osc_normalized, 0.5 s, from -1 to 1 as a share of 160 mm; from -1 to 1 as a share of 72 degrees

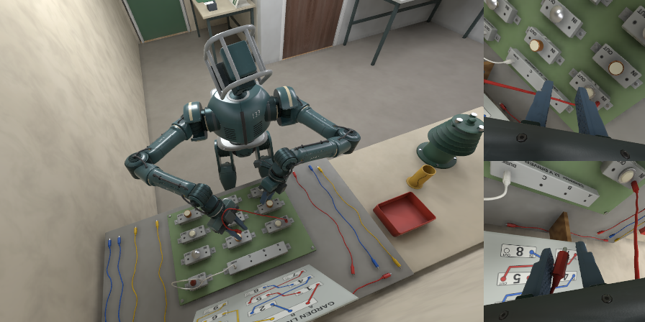R 565 -89 234, 43 50 -75, -77 64 -1, 30. L 451 30 226, 18 -35 -92, -54 75 -39, 30. Base. Camera 825 -59 1005, -60 2 -80, 16 98 -9

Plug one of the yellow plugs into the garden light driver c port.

[-0.185, -0.024, -0.068, 0.000, 0.000, 0.000, 0.45, 0.002, -0.021, 0.008, 0.000, 0.000, 0.000, 0.45, 0.000, 0.000, 0.000]
